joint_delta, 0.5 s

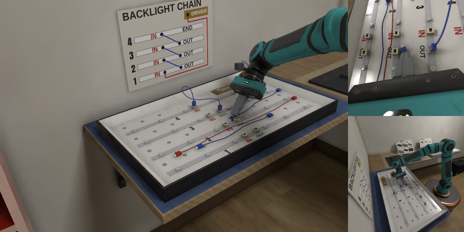R joints 44 17 99 39 92 50, 625 -354 38, 17 71 -68, 97 -23 0, 0. Camera 276 534 554, 49 -72 -48, -84 -53 -7

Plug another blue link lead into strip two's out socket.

R495510486505500503523
